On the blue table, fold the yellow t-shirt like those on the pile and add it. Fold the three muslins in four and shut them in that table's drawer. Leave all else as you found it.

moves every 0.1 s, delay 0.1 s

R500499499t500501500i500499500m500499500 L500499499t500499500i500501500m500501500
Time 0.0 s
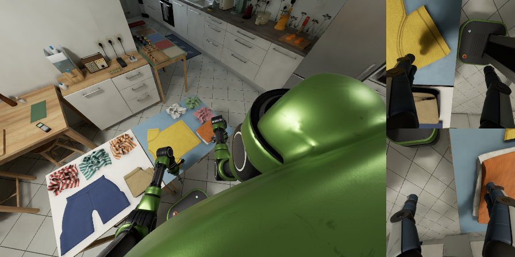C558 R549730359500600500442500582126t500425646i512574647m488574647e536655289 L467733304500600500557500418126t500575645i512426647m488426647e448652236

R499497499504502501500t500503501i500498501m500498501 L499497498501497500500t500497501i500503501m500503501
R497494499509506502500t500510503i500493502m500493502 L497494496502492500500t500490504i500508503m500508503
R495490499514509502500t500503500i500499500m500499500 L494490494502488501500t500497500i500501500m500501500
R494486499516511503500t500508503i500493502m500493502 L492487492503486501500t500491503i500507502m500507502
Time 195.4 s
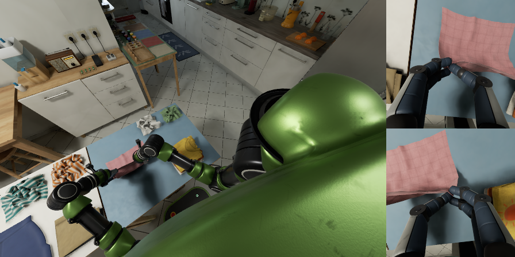C558 R435677312484595527586501551000t500495643i512507646m488503644e534655276 L393677286483595526574495567000t500506643i512494645m488494645e452656208

R501500499
hold
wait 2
R498499503499499499500 L498499502
R494499508499498499500 L495499505499500499500
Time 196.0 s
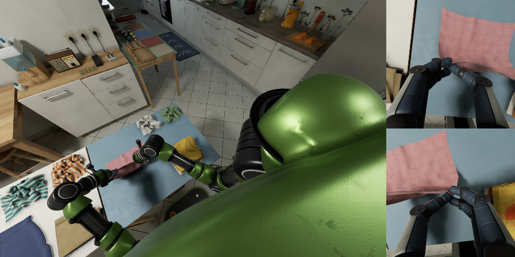C558 R435678312484595526586501551000t500495643i512507646m488503644e534656276 L393677285483595526574495567000t500506643i512494645m488494645e452656208

R490500513499498499500 L491499508
R487500515499498498500 L489500511498499498500
R484500517498498498500 L488500512
R483500519498498498500 L487500513498499499500
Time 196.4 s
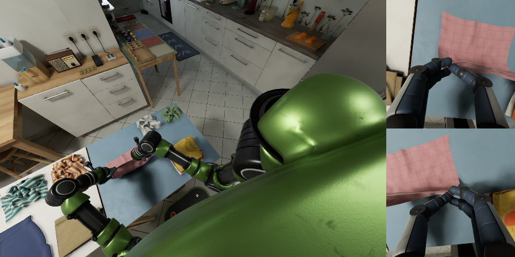C558 R431678316485596525585500553000t500495643i512507646m488503644e530655278 L390677288484596525573495568000t500506643i512494645m488494645e449656211

R483500519498498499500 L487500513498499499500
R484500519499498499500 L487500514498499499500
R485501519498498498500 L487501514498500498500
R485502518498498498500 L487502514498500498500
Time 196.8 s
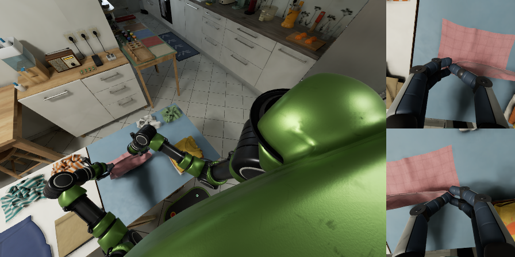C558 R426678323486596522584499555000t500495643i512507646m488503644e522654283 L385678293486596522573495569000t500506643i512494645m488494645e443655215

R485504518497497498500 L486504514497499498500
R485505518497497498500 L486505515497499498500
R486507518497498498500 L486507515497499498500
R486508517498498498500 L487508515497499498500
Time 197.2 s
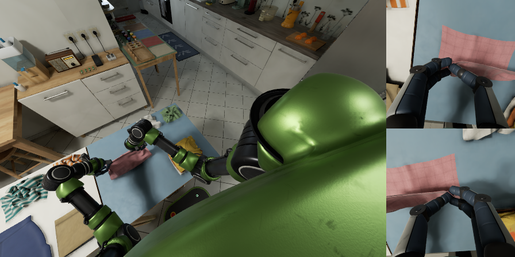C558 R420680328488598519582499557000t500495643i512507646m488503644e515651288 L381679297488598519572496569000t500506643i512494645m488494645e437654221

R487509516498498498500 L487508514
R488509515497498498500 L488509514497499498500
R489510515497498498500 L489510513497500498500
R490511515497499498500 L490511513497500498500
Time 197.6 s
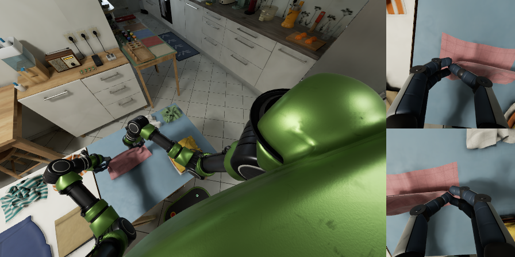C558 R413682337491598515581499559000t500495643i512507646m488503644e506648295 L373682305490598515571496570000t500506643i512494645m488494645e429652229

R491512514497499498500 L491512512497500499500
R491513513497499498500 L491513512497500499500
R492515512497499498500 L492514511497500498500
R492515511497499498500 L492515510497500498500
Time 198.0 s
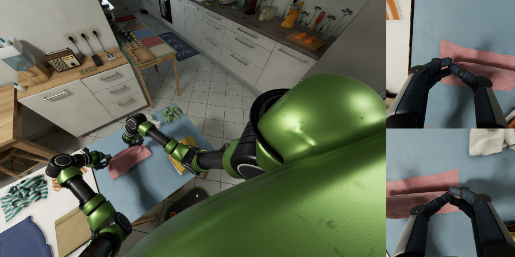C558 R410686342493599512580499560000t500495643i512507646m488503644e501645299 L370686310492599512572497570000t500506643i512494645m488494645e425650233

R494515510497500498500 L493515509497500498500
R494514509497500498500 L494514509497500498500
R495515508 L495514508
R496514507498499499500 L495514507498500499500
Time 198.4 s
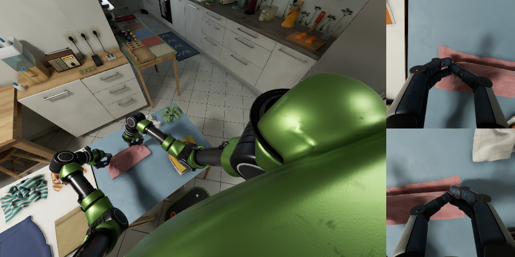C558 R407692345496600508580499560000t500495643i512507646m488503644e497642303 L368691313495600508571498570000t500506643i512494645m488494645e421648237

R497515507498499499500 L496515505497500499500
R497513506497500499500 L496514505497500499500
R497512505497500499500 L497512504497500499500
R498509504497500499500 L498509503498500499500
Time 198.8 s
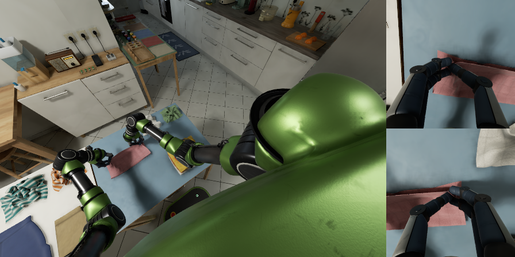C558 R406697347497600505579499561000t500495643i512507646m488503644e494639306 L366697315497600505571499570000t500506643i512494645m488494645e418646240

R499506503 L499505502499500499500
hold
R501500500
hold
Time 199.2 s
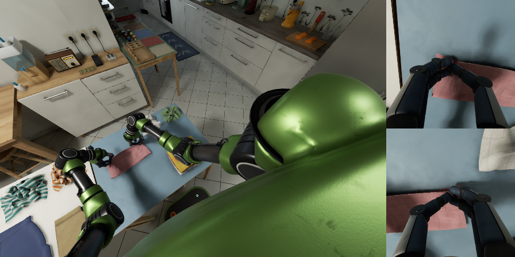C558 R405699348498600503579500561000t500495643i512507646m488503644e492637308 L365699315498600503571499570000t500506643i512494645m488494645e417645241

hold
R502500500499500499500t500506497i500493497m500497498 L501500499499500499500t500494498i500506498m500505498
R502501500t500500501i500498499m500502500 L500501499498500499500t500499500i500501500m500501500
R502502501498500498500t500494503i500503501m500507502 L499502499497500499500t500505502i500496501m500496501
R503502501498500498500t500491503i500507501m500510502 L498502498497500499500t500509502i500492501m500492501
R504500502t500489502i500508501 L498501498t500509502i500492501m500492501
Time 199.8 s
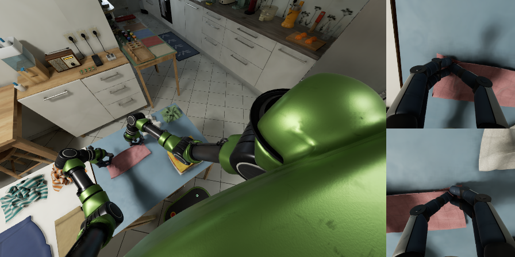C558 R405699348499600502579500561000t500495643i512507646m488504645e491636308 L365699315499600502571499570000t500507643i512493645m488493645e416645242

R505500502t500494501i500505501 L497499497
R506499503t500495500i500504500m500505500 L496499496t500503501i500496501m500496501
R507499504t500497500i500504500m500504500 L494499494t500504500i500496500m500496500
R508499504t500497500m500504501 L493499493
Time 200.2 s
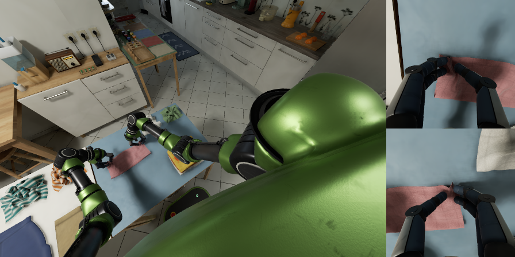C558 R406700349500600501579499561013t500484646i512514647m488514646e491636309 L364700314500600500571500570014t500516645i512485647m488485646e415644243

R509499505t500497500i500504500m500504500 L492499493t500503500i500497500m500496500
R511499506t500497500 L490498492t500502500i500497500
R512497507t500497500i500503500m500503500 L488497491t500503500i500497500m500497500
R513495508m500503500 L488496490
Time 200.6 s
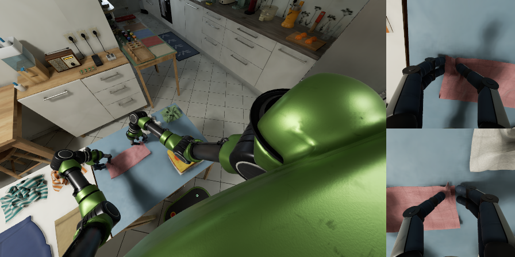C558 R409700351500600501579499561021t500480646i512518647m488518646e492637310 L361700312500600500571500570021t500519645i512482647m488481647e414644242

R514493508500501500500t500497500i500503500m500503500 L490495490t500503500i500497500m500497500
R515488509500504500500 L495492491500501500500m500498500
R515482509500509500500t500498500i500503500m500502500 L500489493500502500500t500502500i500498500m500498500
R516475509500512500500 L503485493500502500500
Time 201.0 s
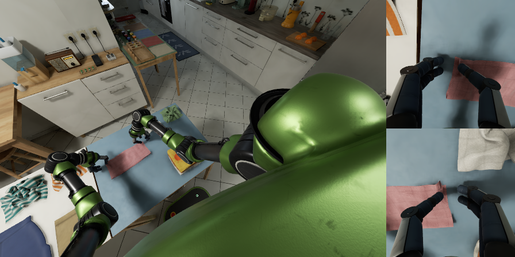C558 R413698354500600501580499560027t500477646i512521647m488521646e495638310 L357698309500600500572500570027t500523645i512478647m488478647e412643242

R517470509500513500500t500498500i500502500m500502500 L506483492500503500500t500502500i500498500m500498500
R518468510500513500500 L507484491500503500500
R519470511500513500500 L508486490500503500500
R520473513500514500500 L510490490500503500500
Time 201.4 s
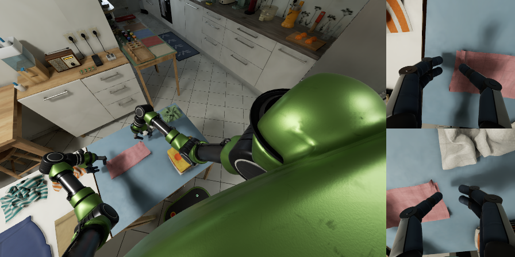C558 R418689357500600500588500548031t500475646i512524647m488523647e499641309 L358693307500600500574500568031t500525646i512477647m488477647e413644240

R522477514500515500500 L513493491500503500500
R524480516500516500500 L518496492500503500500
R526482518500516500500 L521498494500503500500
R527483521500516500500 L521498495500503500500
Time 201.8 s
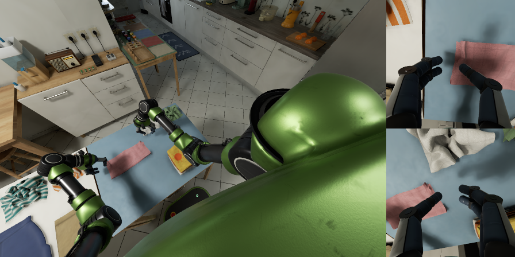C558 R425681361500600500594500533032t500475646i512524647m488524647e503643309 L362691304500600500576500565032t500525646i512476647m488476647e416646238

R528483522500516500500 L518498496500503500500
R528484523500516500500
R528485523500516500500 L506499499
R527486522500516500500
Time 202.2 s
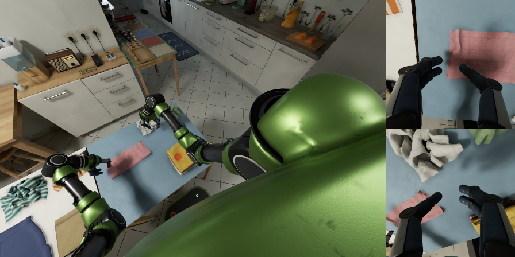C558 R433676369500600500599500515032t500475646i512524647m488524647e507644309 L367691303500600500578500563032t500525646i512476647m488476647e419648236

R526487521500516500500
R524488519500516500500
R522490518500516500500
R518491515500516499500
